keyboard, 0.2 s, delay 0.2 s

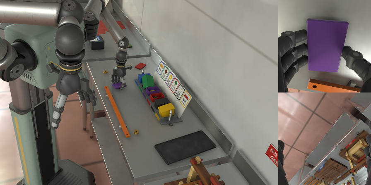R -141 552 647, 0 100 0, 50 0 87, 126, tips 0 -75 145, 23 74 147, 0 74 147, -23 74 147. L -20 1078 1578, 0 100 1, 54 1 -84, 49, tips 0 35 144, 23 -33 146, 0 -33 146, -23 -33 146. Base. Camera 1101, 6 58 81, 99 -11 0

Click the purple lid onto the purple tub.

L> x15
